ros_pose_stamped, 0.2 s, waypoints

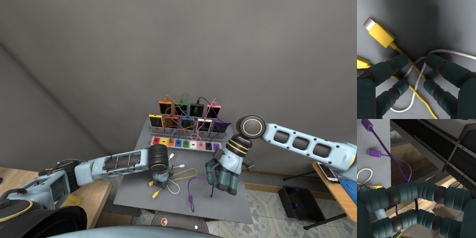R 235 -87 193, -62 38 -68, -78 -20 60, 0, tips 19 -4 106, 19 5 107, -19 6 109, -19 -5 108. L 291 98 19, 0 0 -100, 98 -20 0, 20, tips 19 18 131, 19 -18 131, -19 -18 131, -19 18 131. Base. Camera 131 9 621, 66 8 -75, 13 -99 0
right_pose: {position: {x: 0.2353, y: -0.0871, z: 0.1928}, orientation: {x: 0.669, y: -0.628, z: -0.389, w: 0.082}}
right_gripper: {position: 0.0000}
right_thumb: {thumb_x: 0.0186, thumb_y: -0.0039, thumb_z: 0.1064}
right_index: {index_x: 0.0186, index_y: 0.0047, index_z: 0.1075}
right_middle: {middle_x: -0.0186, middle_y: 0.0055, middle_z: 0.1085}
right_ring: {ring_x: -0.0186, ring_y: -0.0052, ring_z: 0.1083}
left_pose: {position: {x: 0.2912, y: 0.0976, z: 0.0191}, orientation: {x: 0.775, y: 0.632, z: -0.001, w: 0.001}}
left_gripper: {position: 0.0195}
left_thumb: {thumb_x: 0.0190, thumb_y: 0.0181, thumb_z: 0.1305}
left_index: {index_x: 0.0186, index_y: -0.0176, index_z: 0.1308}
left_middle: {middle_x: -0.0186, middle_y: -0.0176, middle_z: 0.1312}
left_ring: {ring_x: -0.0186, ring_y: 0.0175, ring_z: 0.1309}
base: {forward: 0.0000, left: 0.0000, turn_left: 0.000}

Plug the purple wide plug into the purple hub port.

right_pose: {position: {x: 0.2733, y: -0.1331, z: 0.1489}, orientation: {x: 0.729, y: -0.636, z: -0.249, w: 0.053}}
right_thumb: {thumb_x: 0.0186, thumb_y: 0.0119, thumb_z: 0.0908}
right_index: {index_x: 0.0186, index_y: -0.0179, index_z: 0.0789}
right_middle: {middle_x: -0.0186, middle_y: -0.0181, middle_z: 0.0778}
right_ring: {ring_x: -0.0186, ring_y: 0.0185, ring_z: 0.0784}
left_pose: {position: {x: 0.2910, y: 0.0986, z: 0.0178}, orientation: {x: 0.776, y: 0.631, z: -0.001, w: -0.002}}
left_gripper: {position: 0.0191}
left_thumb: {thumb_x: 0.0185, thumb_y: 0.0176, thumb_z: 0.1309}
left_index: {index_x: 0.0186, index_y: -0.0176, index_z: 0.1309}
left_middle: {middle_x: -0.0186, middle_y: -0.0204, middle_z: 0.1312}
left_ring: {ring_x: -0.0186, ring_y: 0.0174, ring_z: 0.1310}
base: {forward: -0.0003, left: 0.0001, turn_left: 0.000}
